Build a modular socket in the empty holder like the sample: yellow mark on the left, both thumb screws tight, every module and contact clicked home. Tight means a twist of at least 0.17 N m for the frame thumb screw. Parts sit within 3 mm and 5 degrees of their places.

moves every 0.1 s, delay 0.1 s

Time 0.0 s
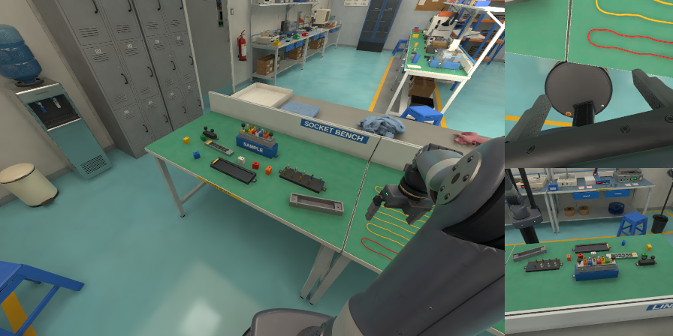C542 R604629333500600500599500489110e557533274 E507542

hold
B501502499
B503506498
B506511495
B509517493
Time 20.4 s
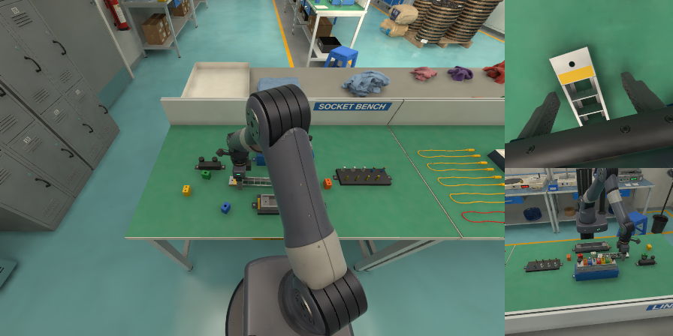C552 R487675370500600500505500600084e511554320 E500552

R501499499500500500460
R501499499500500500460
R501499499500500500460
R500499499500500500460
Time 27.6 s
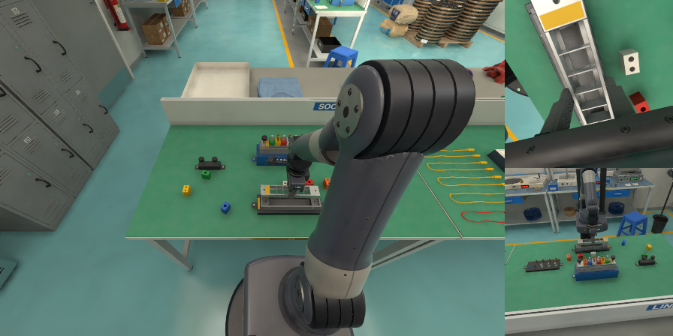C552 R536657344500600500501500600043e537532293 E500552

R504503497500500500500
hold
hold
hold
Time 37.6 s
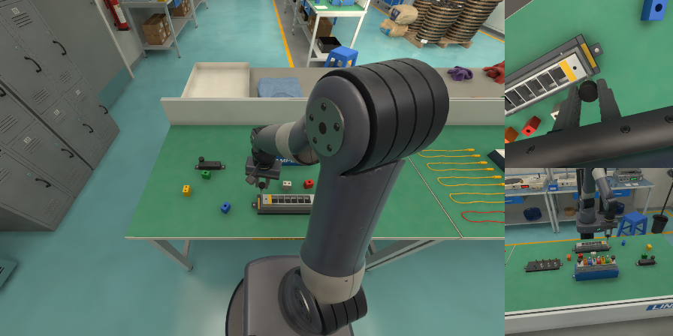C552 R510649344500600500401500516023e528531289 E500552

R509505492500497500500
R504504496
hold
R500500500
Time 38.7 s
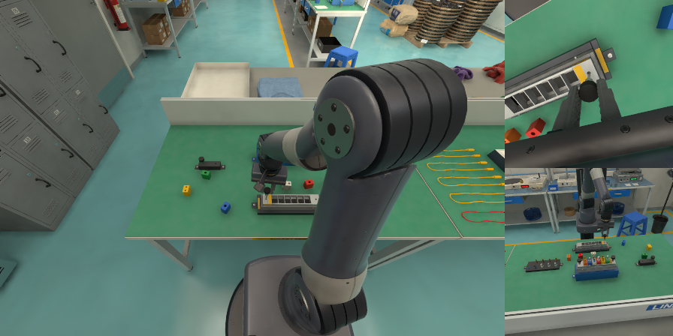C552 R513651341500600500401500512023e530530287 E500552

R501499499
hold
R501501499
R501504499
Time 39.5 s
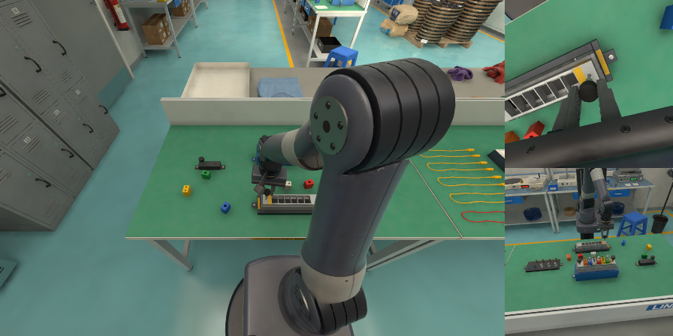C552 R513654341500600500401500512023e529531289 E500552

R501510499
R501508499
R501506499
R500504500
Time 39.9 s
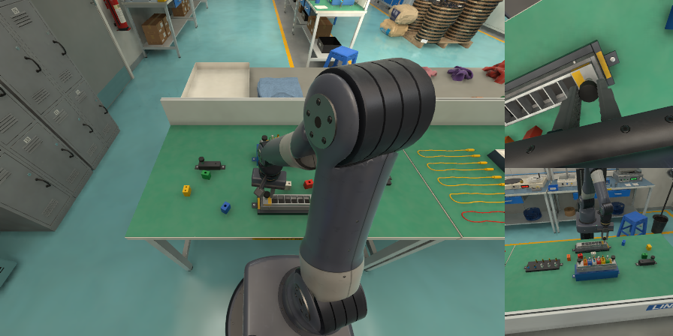C552 R513658341500600500401500512024e528532292 E500552

R501502500500512500500
R501501500500533500500
R501501500500548499500
R501501500500554499500
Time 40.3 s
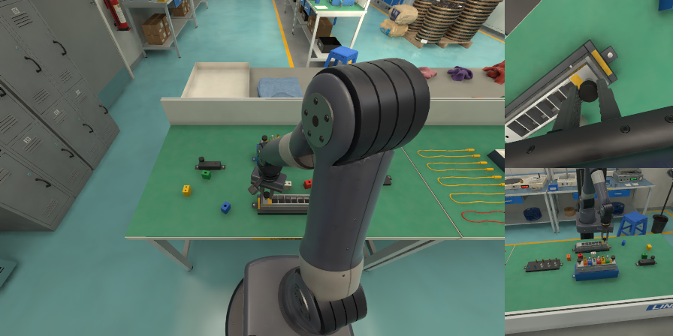C552 R513658341500600500410500543023e528533293 E500552

R501501500500554500500
R501501500500554500500
R501501500500555499500
R501501500500554499500
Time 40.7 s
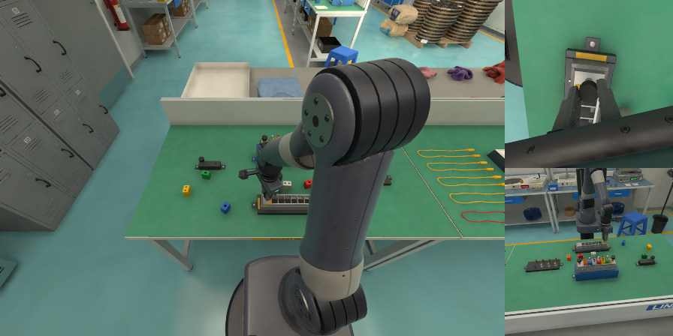C552 R513658341500600500468500595023e528533293 E500552

R501501500500555500500
R501501500500554500500
R501501500500554500500
R501501500500555500500
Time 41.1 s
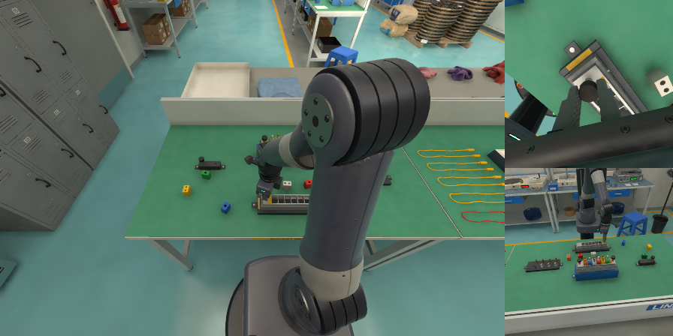C552 R513658341500600500545500589023e528533293 E500552

R501501500500555500500
R501500500500555500500
R501500500500555500500
R501500500500555500500
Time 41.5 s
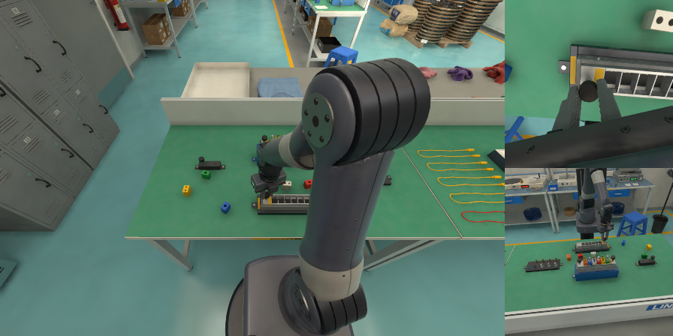C552 R513658341500600500596500528023e528533293 E500552

R501500500500553500500
R501500500500553500500
R501500500500553500500
R501500500500553500500
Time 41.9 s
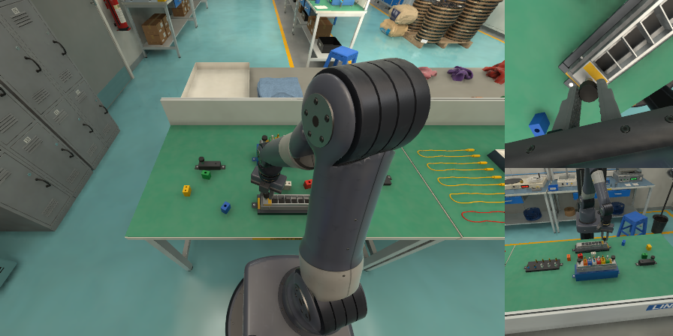C552 R513659341500600500587500450023e528533293 E500552

R501500500500554500500
R501500500500553500500
R501500500500554500500
R501500500500554500500
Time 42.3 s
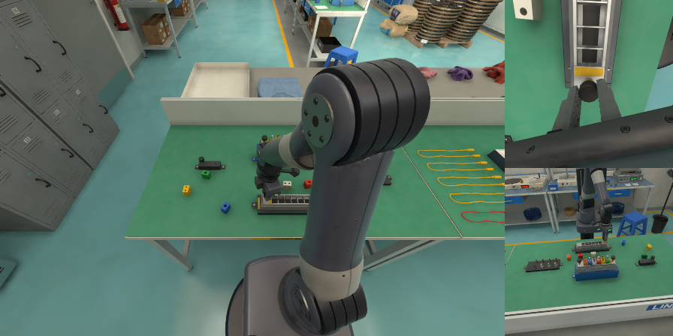C552 R513659341500600500524500403023e528533293 E500552

R501500500500555500500
R501500500500554500500
R501500500500541500500
R501500500500521500500
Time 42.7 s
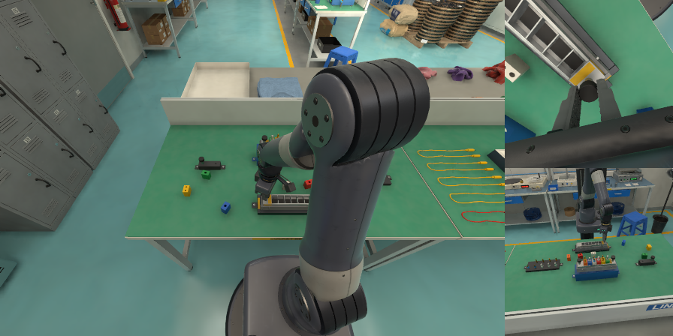C552 R513659341500600500448500415023e528533293 E500552

hold
hold
R501500500500500500510
R501500500500500500508
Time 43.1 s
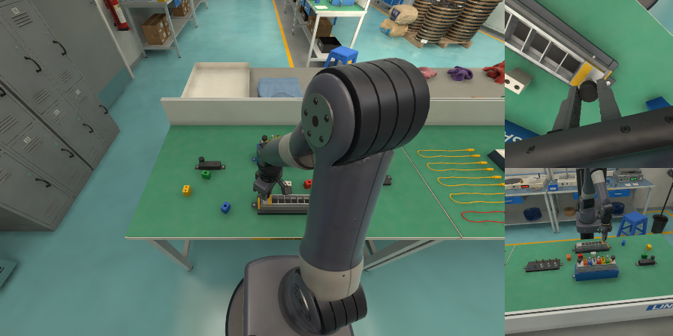C552 R513659341500600500440500420023e528533293 E500552

hold
hold
R501500499500499500500
R501500499500492500500
R501500500500482500500
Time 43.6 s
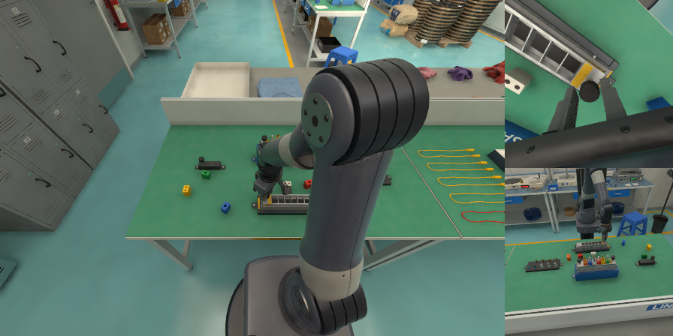C552 R513659341500600500440500420031e528533293 E500552

R500500500500467500500
R500500499500453500500
R500500499500447500500
R501500500500446500500
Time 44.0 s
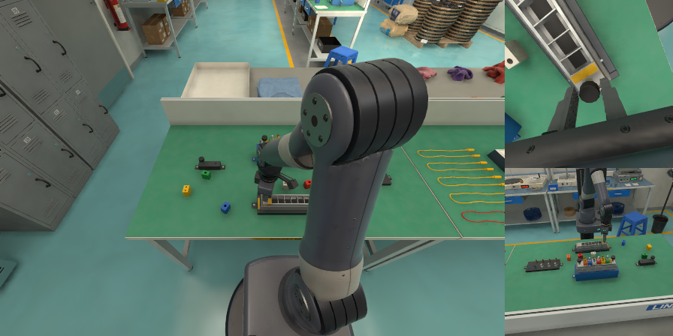C552 R513659341500600500483500401031e528533293 E500552

R501500500500445501500
R501499500499444501500
R501499499500444500500
R500500499500445500500
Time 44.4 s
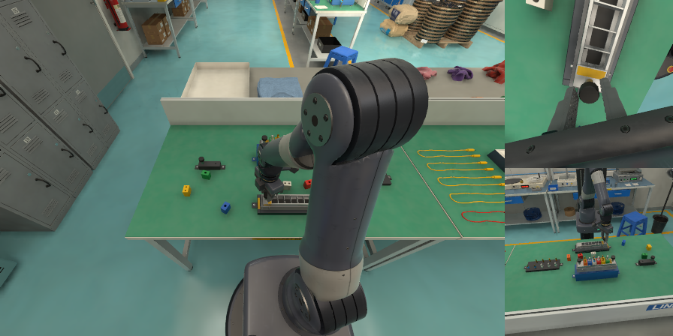C552 R513659341500600500560500420031e528533293 E500552

R500500499500446500500
R501500500500446500500
R501499500500445500500
R501499500500445500500
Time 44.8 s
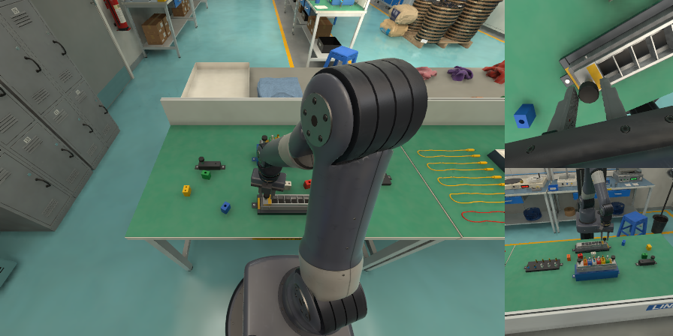C552 R513659341500600500599500490031e528533293 E500552

R500500500500445501500
R500500499500446501500
R501500499500446500500
R501499499500446500500
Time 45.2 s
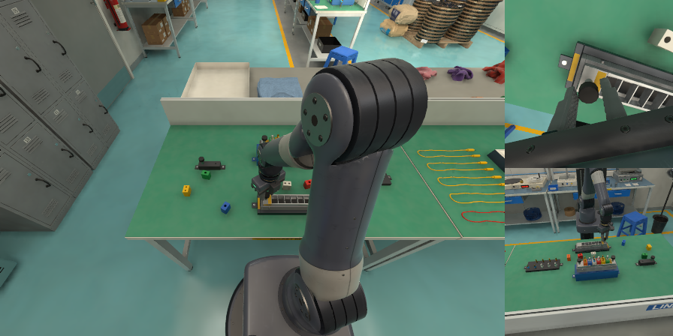C552 R513659341499600500575500566031e528533293 E500552

R501499500500445500500
R501500500500446500500
R500500500500445500500
R500500500500445500500
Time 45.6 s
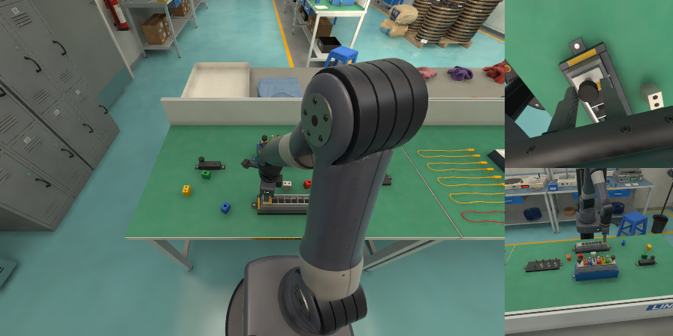C552 R513659341500600500504500600031e528533293 E500552

R501499500500445500500
R501499499500445501500
R501500499500445501500
R501500500500447500500
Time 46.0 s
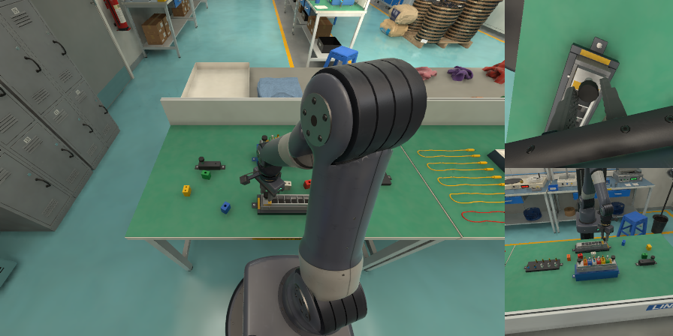C552 R513659341500600500430500571031e528533293 E500552

R500500500500458500500
R500499499500472500500
R501499499500485500500
hold
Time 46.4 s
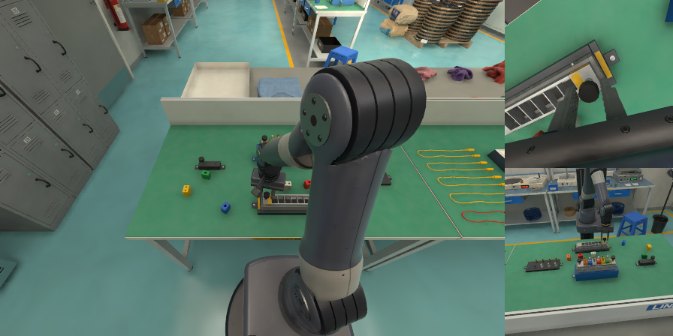C552 R513659341501600500401501516031e528533293 E500552

R500500500
R500500500500500501484
hold
hold
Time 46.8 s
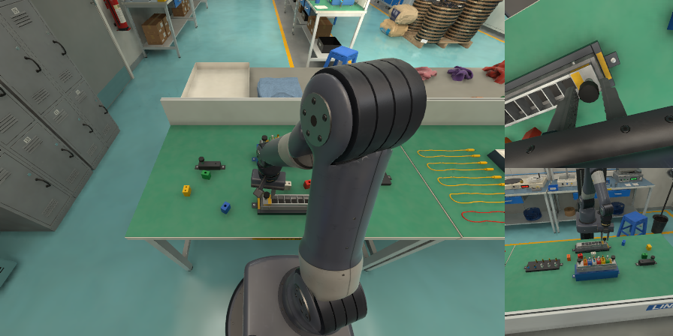C552 R513659341500600500401500512031e528533293 E500552

hold
R501499500500504500500
R501499499500523500491
R501499499500543499500
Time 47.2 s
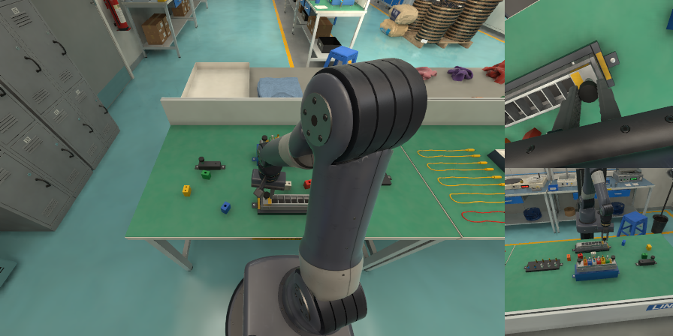C552 R513659341500600500401500514023e528533293 E500552

R501499500500552499500
R501499500500554499500
R501499500500553499500
R501499499500553499500
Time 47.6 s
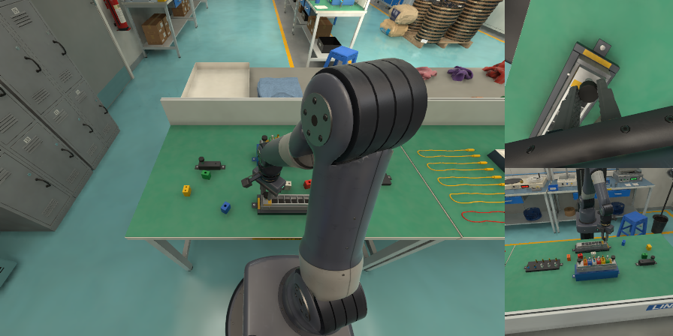C552 R513659341500600500434500575023e528533293 E500552

R501499499500553499500
R501499499500553499500
R501499499500553500500
R501499500500554500500
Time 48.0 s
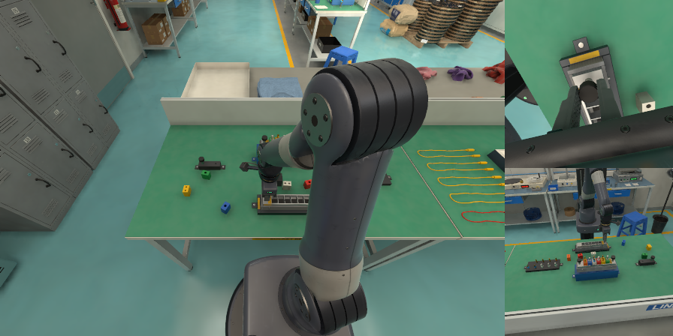C552 R513659341500600500508500600023e528533293 E500552

R501499500500553500500
R501499500500554500500
R501499499500553500500
R501499499500553500500
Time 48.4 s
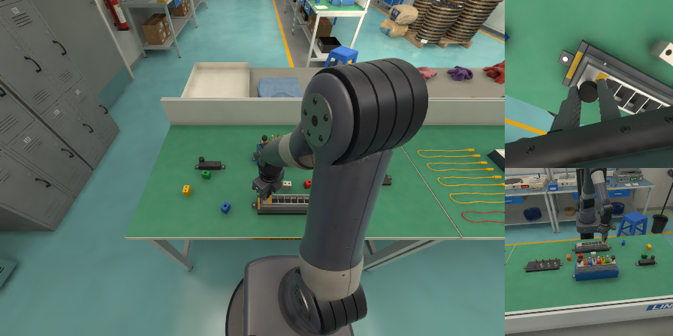C552 R513659341500600500578500563023e528533293 E500552

R501499500499554500500
R501499500499553500500
R501499499500553500500
R501499499500553500500
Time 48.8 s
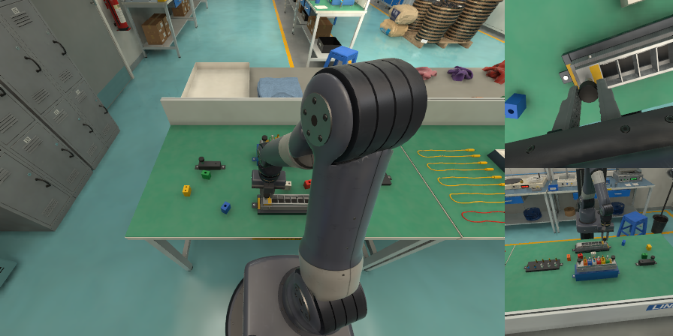C552 R513659341500600500599500488023e528533293 E500552

R501499499500554500500
R501499500500554500500
R502499500499554500500
R502499500499554500500
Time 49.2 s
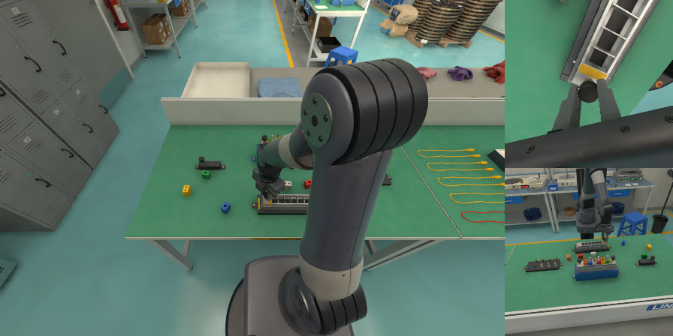C552 R513659341500600501560501420023e528533293 E500552

R502499499500554500500
R502499499500553499500
R502499499500554500500
R502499500500550500500
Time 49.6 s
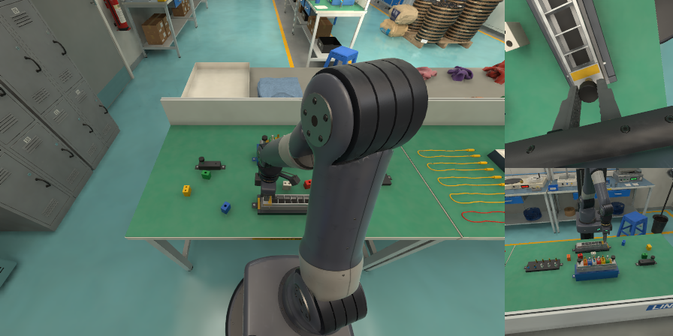C552 R513659341500600500484500401023e528533293 E500552

R502499500500532500500
hold
hold
hold
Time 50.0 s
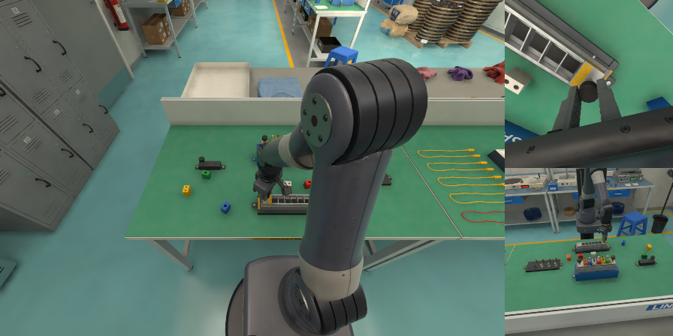C552 R513659341500600501440500420023e528533293 E500552

R502499499499500500510
R502499499499500500508
hold
hold
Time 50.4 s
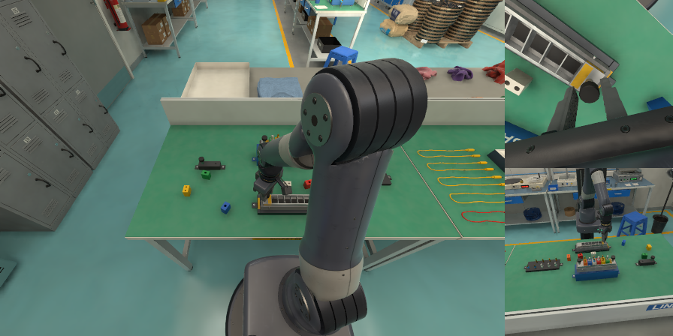C552 R513659341500600500439500420031e528533293 E500552

R500499500500487500500
R500499500500465500500
R500500500500449500500
R500500499500445501500
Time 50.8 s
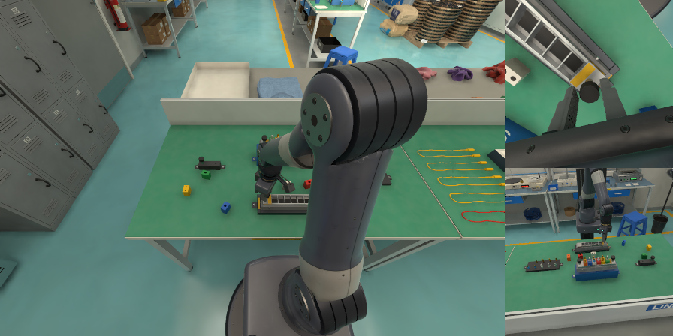C552 R513659341500600500461500408031e528533293 E500552

R501500499500444501500
R501499500500445500500
R501499500500445500500
R500500499500444501500
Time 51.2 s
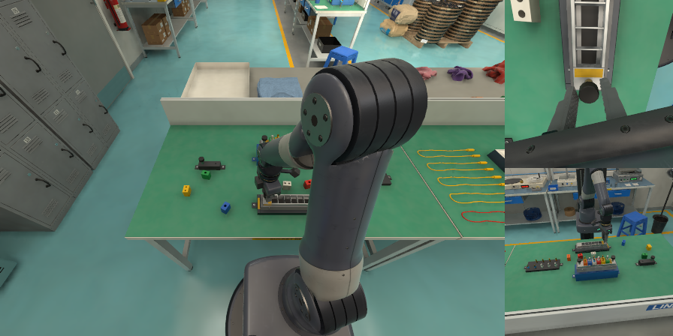C552 R513659341500600500541500409031e528533293 E500552

R501500499500445501500
R501500500500444500500
R501499500500444500500
R500499499500445500500
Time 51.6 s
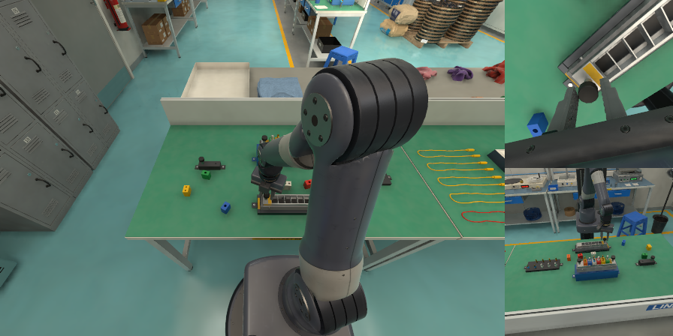C552 R513659341500600500595500470031e528533293 E500552

R500500499500445501500
R500500500500443501500
R501500500500444500500
R501499499500444500500
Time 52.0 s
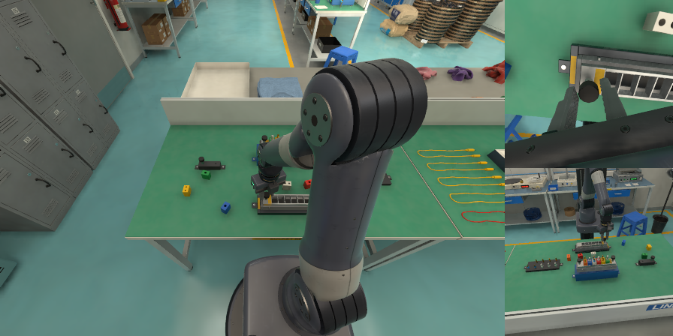C552 R513659341499600500587501550031e528533293 E500552

R501499499500445500500
R501500500500444500500
R500500500500444500500
R500499500500445501500
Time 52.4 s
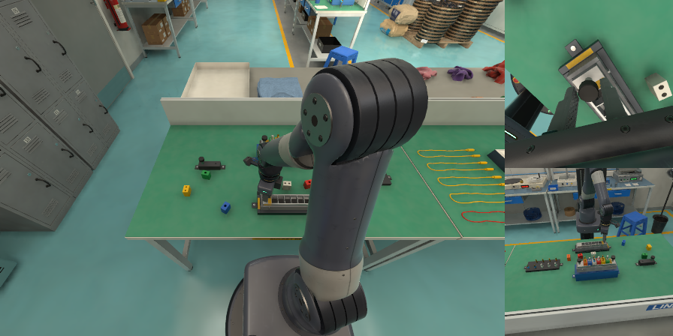C552 R513659341500600500520500598031e528533293 E500552

R501499500500444501500
R501500500500443500500
R501500499500444500500
R500500499500444500500
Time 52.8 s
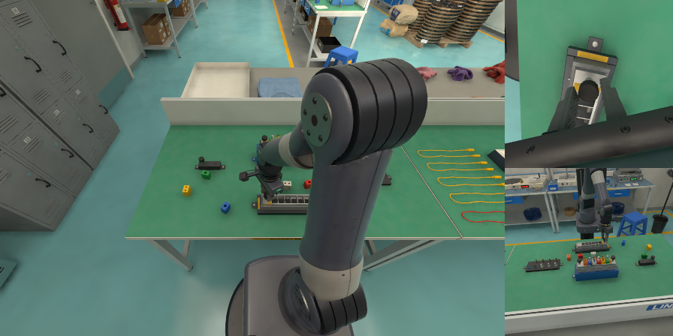C552 R513659341500600500441500581031e528533294 E500552

R501499500500450501500
R501499500500461501500
R501500500500475500500
R500500499
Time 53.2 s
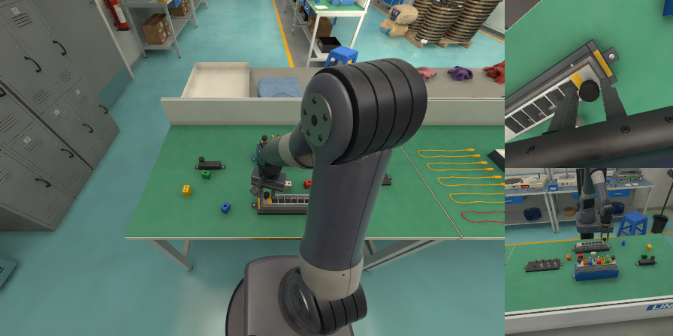C552 R513659341500600500402500521031e528533293 E500552

hold
hold
R501499500501500500484
hold
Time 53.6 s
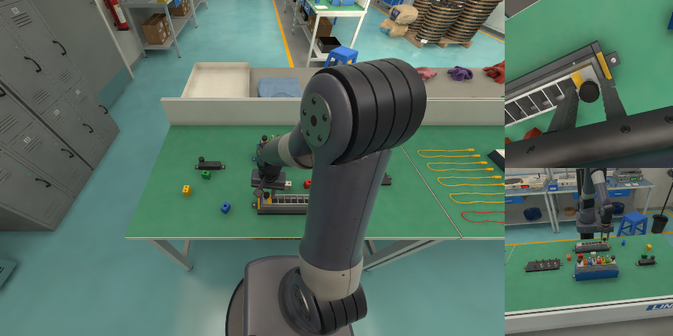C552 R513659341501600500401501512031e528533293 E500552

hold
R501500499
hold
R501500499499500500491
R501500499499512500500
